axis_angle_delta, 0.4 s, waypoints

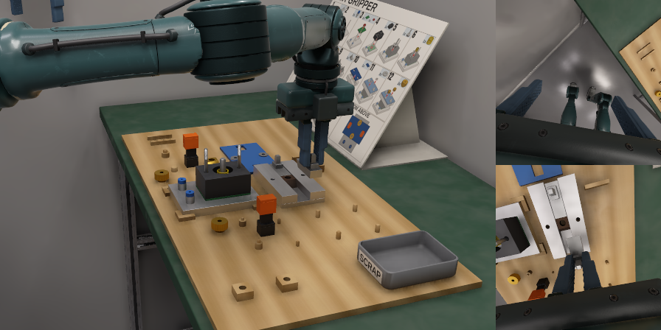R 530 -424 87, 0 0 -100, 82 -58 0, 13. L 489 169 255, 0 0 -100, 0 -100 0, 110. Base. Camera -305 -877 484, 75 52 -40, 57 -82 1

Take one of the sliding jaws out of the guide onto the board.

right position: 2.8 -4.9 -3.9; rotation: -0.95 0.30 -0.04 0.2; gripper: 0.4
base: 0.0 0.0 0.0
